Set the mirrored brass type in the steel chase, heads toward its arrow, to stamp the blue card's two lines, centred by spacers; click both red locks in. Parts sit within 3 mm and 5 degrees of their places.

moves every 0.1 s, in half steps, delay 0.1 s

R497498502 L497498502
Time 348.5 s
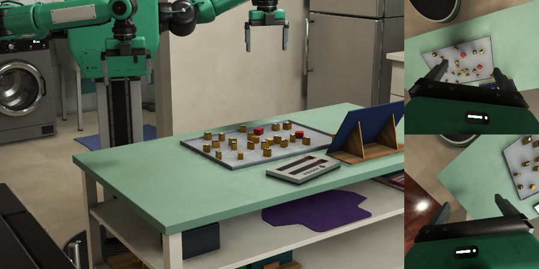C517 R444595682500600500599500513110e353550699 L552584749500600500599500513110e569524841

B501505500
B503516500
B506530500
B509543500
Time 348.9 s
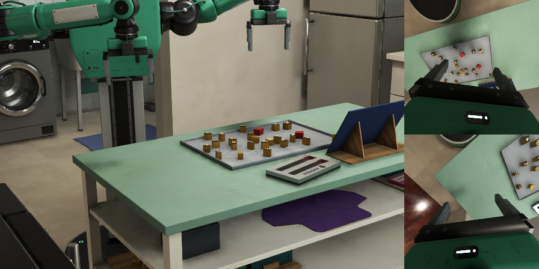C517 R447595682500600500599500513110e356550699 L555583748501600500599499513110e572524840

B510551500
B511552500
B510548500
B508540500
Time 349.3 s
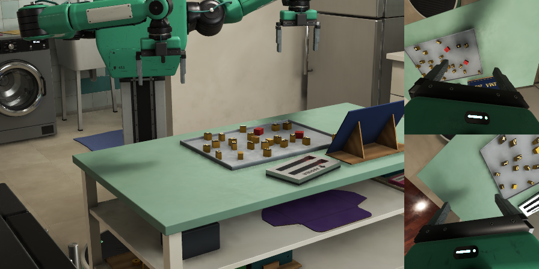C517 R472595680499600500599501513110e378550697 L580584747500600500599500513110e593525839

L488492504 B505527500
B502512500
hold
hold
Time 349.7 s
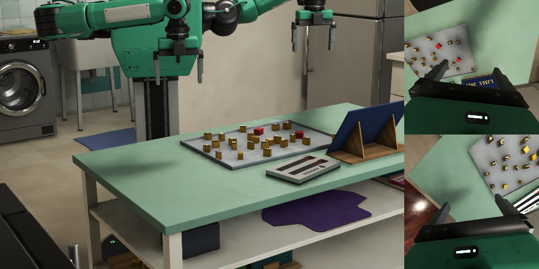C517 R481595680499600500599501513110e389550696 L589584746500600500599500513110e606524838

hold
hold
R504498502 L504502502
R497498502
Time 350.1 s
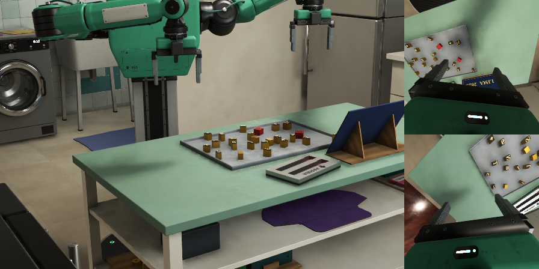C517 R481595680500600500599500513110e390550696 L588584746500600500599500513110e606524838

L495500503500498500500
L495506503498496501500e508518497
L498514504498494504500e512530499
L502520503499492506500e513536498
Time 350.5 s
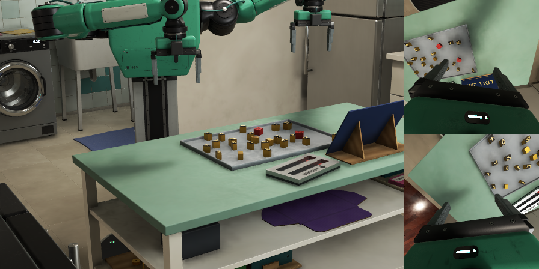C517 R480595680500600500599500513110e389550696 L588585746499600499599501515110e606526838

L500524503499490506500e514540495
L493530500500488507500e518548497
L489534498499488508500e517552493
L487536492499488508500e518556487
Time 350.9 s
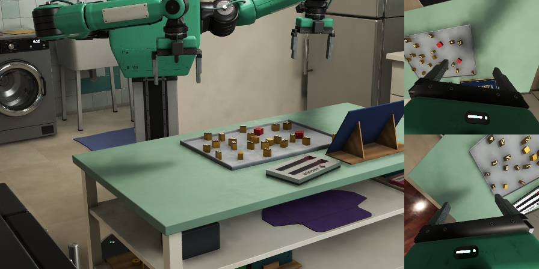C517 R480595680500600500599500513110e389550696 L588591746493600499597507523110e609534839

L482538488500488507500e520562479
R498498501 L477540484500490507500e518562470
L469540480500492507500e518562466
L466538475502492506500e517558459
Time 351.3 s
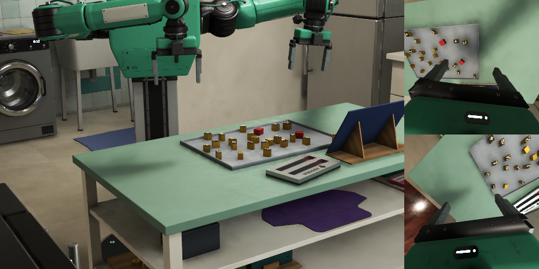C517 R480595680500600500599500513110e389550696 L584601743487599498594513531110e612546836

L462534473502492503500e516550453
L458532471501494502500e514544446
L456528468503496500500
L457522466502498499500
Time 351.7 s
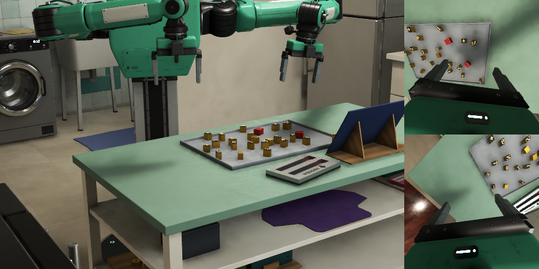C517 R480595680500600500599500513110e389550696 L575609736485599499592515536110e615557826

Re506502501 L458518468502498496500e505522438
Re506502501 L461512471501498494500e504512439
Re506502501 L462508473500500493500e500504441
L466504475500500490500e500500441
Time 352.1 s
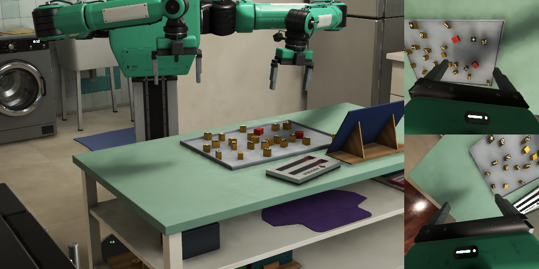C517 R480595680500600500599500513110e390550696 L567613729488599500592511538110e616562813

Re503500500 L472502478500500490500e497494446
L476502480500500490500e498492452
Re503500500 L481498484499500491500e497488461
L485496489500500493500e495484469
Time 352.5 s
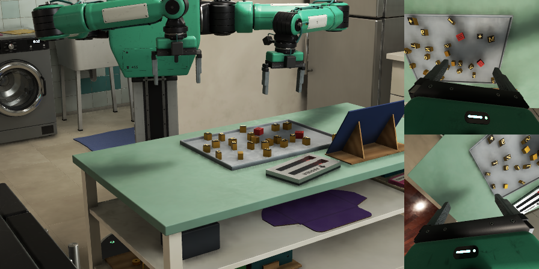C517 R480595680500600500599500513110e389550696 L561614724495600501592504538110e616561802

L487496492498498494500
L491496494498498494500
L493498497
hold
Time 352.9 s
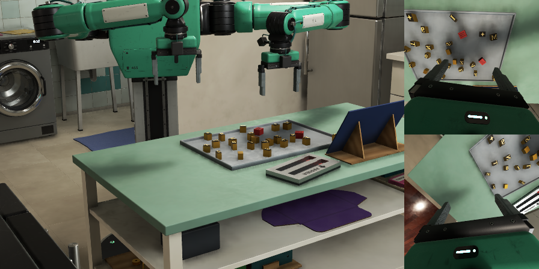C517 R480595680500600500599500513110e390550696 L559614722500600500592500539110e615559796

hold
hold
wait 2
L495496503
hold
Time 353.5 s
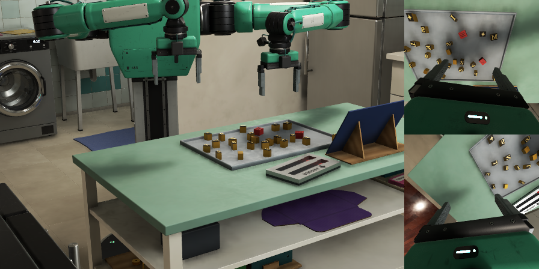C517 R480595680500600500599500513110e390550696 L559614722500600500592500539110e615559796

L497496502
hold
hold
R470498499 L505498482500504500460
R441498495 L512498458500510500460
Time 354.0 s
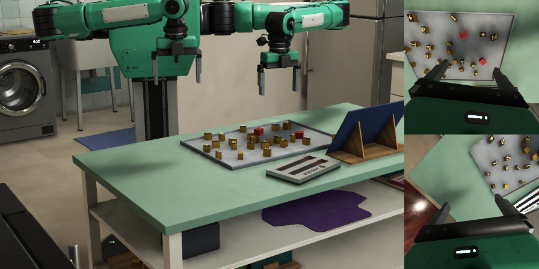C517 R480595680500600500599500513110e390550696 L559613722500600500592500538110e615559796

R409498488 L516496435502514499460e491488452
R388498486 L523496421499516498460
R376498486 L527496413499518498468
R374498488 L527496413499518498500
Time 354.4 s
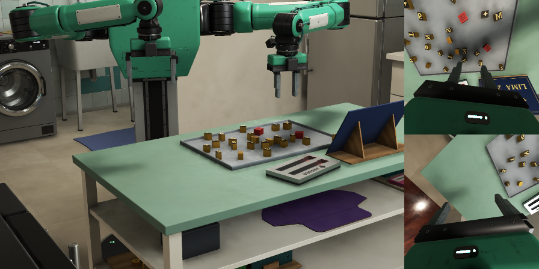C517 R459595677500600500599500513110e372551698 L564613706500600500596500528036e613557787

R379498487 L524496422499516498500
R385498490 L521498436500514500500
R399498492e420502536 L518498449498512501500
R417498492 L513498462497510500500
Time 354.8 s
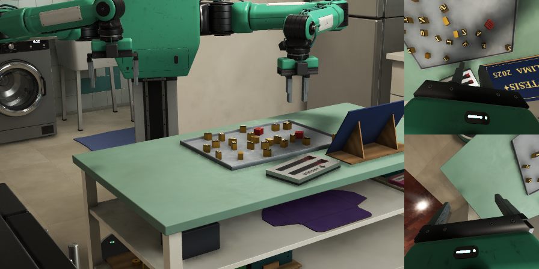C517 R433595674500600500599500513110e349553706 L569614690500600501599500516034e609557775

R438498495 L506498481
R456500496
R477498499
hold
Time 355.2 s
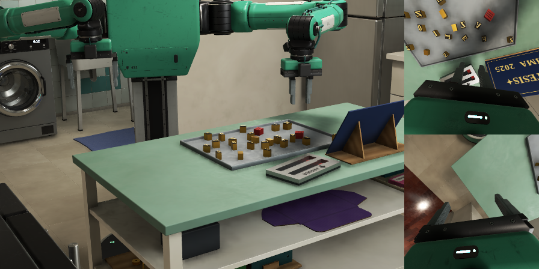C517 R421595673500600500599500513110e338554712 L571614686500600500599500513034e608557771

hold
L498498501
hold
hold
R497496502
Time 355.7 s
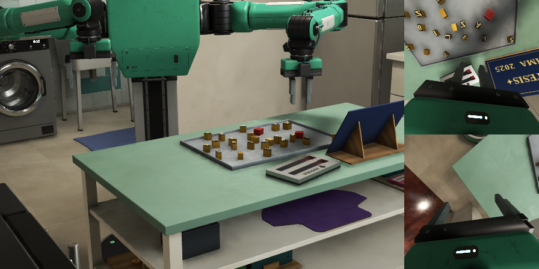C517 R421595673500600500599500513110e338554712 L571613686500600500599500513034e608557771

R496496505
hold
hold
hold
L488510511500518500500
